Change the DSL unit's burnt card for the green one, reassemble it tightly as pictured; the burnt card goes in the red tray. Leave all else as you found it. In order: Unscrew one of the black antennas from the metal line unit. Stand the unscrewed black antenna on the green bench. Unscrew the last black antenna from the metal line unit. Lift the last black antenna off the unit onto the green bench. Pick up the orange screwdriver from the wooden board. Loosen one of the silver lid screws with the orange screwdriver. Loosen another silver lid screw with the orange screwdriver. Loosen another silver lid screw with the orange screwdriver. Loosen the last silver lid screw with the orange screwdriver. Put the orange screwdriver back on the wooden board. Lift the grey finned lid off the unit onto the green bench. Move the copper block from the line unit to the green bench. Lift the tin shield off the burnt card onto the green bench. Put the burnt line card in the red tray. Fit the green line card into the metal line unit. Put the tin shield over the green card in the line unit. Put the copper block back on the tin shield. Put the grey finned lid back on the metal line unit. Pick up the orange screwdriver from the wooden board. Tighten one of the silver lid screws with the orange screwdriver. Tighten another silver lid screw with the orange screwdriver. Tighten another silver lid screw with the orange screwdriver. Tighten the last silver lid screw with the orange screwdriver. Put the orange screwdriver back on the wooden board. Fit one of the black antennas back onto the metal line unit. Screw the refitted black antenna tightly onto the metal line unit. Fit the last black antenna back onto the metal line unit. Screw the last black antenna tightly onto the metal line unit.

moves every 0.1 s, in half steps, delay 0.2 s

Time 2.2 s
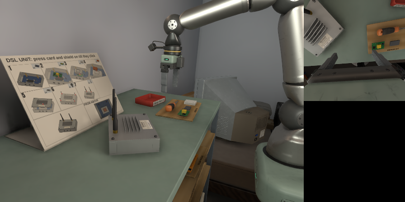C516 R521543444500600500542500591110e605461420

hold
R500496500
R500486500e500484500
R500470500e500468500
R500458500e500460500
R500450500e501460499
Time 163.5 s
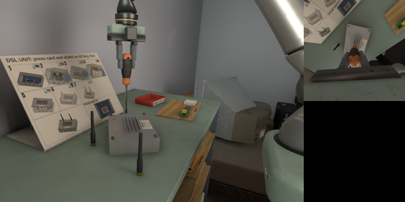C516 R481520417501600500592500538031e570445410

R467500535501608501500
R466500534500610500500
R468500533500608500500
R469502534501608501500e466524499
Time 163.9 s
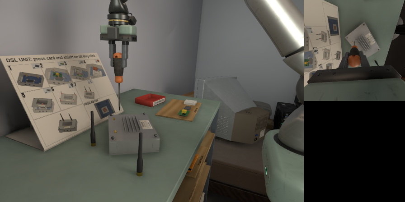C516 R473520424500600500590500457031e562449409

R470504530501608501500e469526502
R478514523500602500500
R485524516500588500500
R493524510501554501500
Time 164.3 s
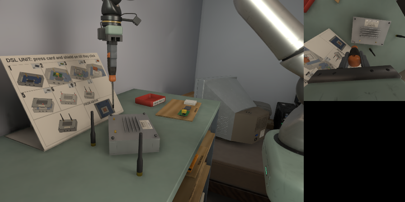C516 R467521430500600500539500408031e554454408

R498518504501524501500
hold
R500502500
hold
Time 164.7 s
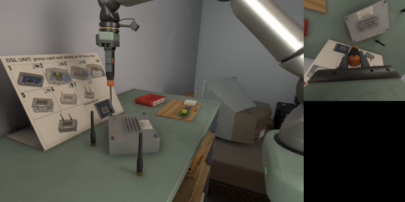C516 R465526433500600500495500400031e551457407

hold
R500514500
R501524499499492499500
R500518500499452499500
R500508500500408500500
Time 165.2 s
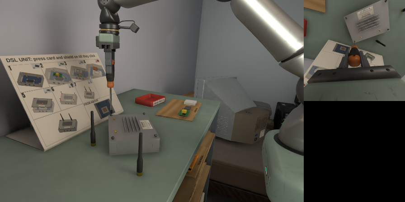C516 R465528433500600500496500400031e551457407

R500508500500388500500
R500506497500384500500e507508529
R501506499500384500500
R500506500499384499500
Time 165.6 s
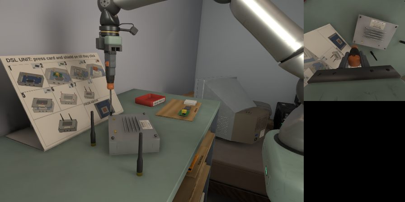C516 R465529432500600500560500420031e552457410

R500506500499384499500
R500506500500384500500
R503506500500384500500e509508527
R503506500500384500500
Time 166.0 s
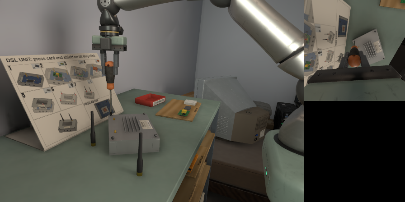C516 R465529432500600500599500484031e553459415

R501506501500384500500
R501506501500384500500
R501506501501384499500e505518528
R501506501500384500500
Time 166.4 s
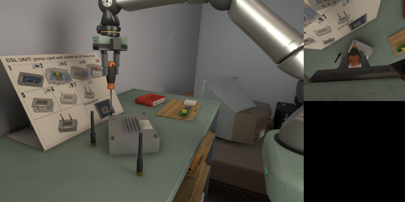C516 R466529432500600500568500573031e555461420

R500506503500384500500
R500506503500384500500
R500506503500384500500
R500506503500384500500e502522528
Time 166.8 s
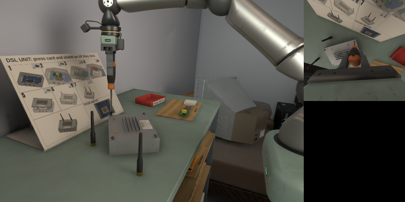C516 R466529432500600500487500599031e556464425

R500506503500384500500
R500506503500384500500
R499506501500384500500
R499506501500384500500e498526524
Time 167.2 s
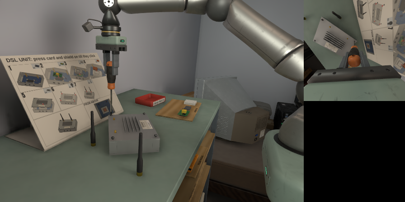C516 R466529432500600500415500553031e556468430

R497504503499384499500
R497500503497398500500
R500492500499466501500
R501484499500542500500
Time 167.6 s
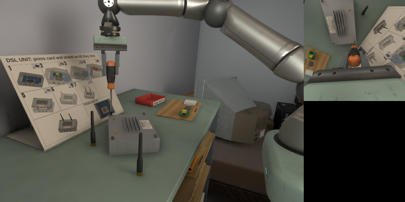C516 R465529433500600500405500470031e556472434

R501486499500590500500e502484487
R500496500500610500500e502484487
R503500500500616500500
R500498497500616500500
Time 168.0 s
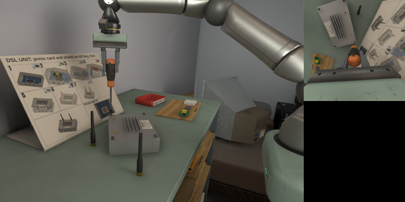C516 R466527432500600500400500495031e556471433

R500500497500616500500
R500500500500618500500e499484482
R501500499500618500500
R499500499500618500500
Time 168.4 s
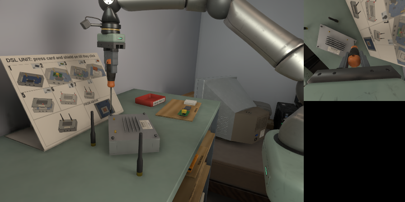C516 R466527432500600500442500581031e556466428

R499498499500616500500e495486480
R499500499500616500500
R499500499500618500500
R497500497500618500500
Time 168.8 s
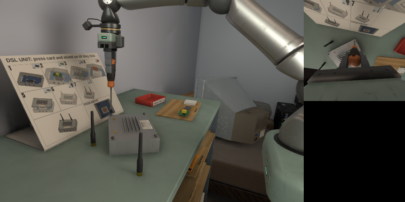C516 R466527432500600500527500596031e556463424

R500500500500618500500e495492480
R499500501500618500500
R499500501500616500500
R497500500501616501500
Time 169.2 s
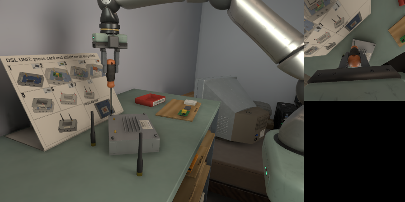C516 R465527432500600500588500548031e554460419

R500498503501618501500e497492481
R500498503500618500500
R499500501500618500500
R500500500500610500500
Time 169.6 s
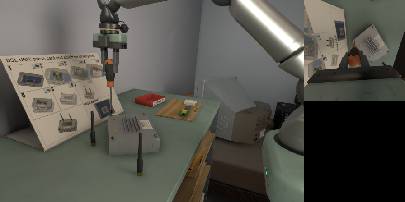C516 R465527432500600500587500451031e553458414

R500500500500568500500
hold
hold
R500500500500500500500
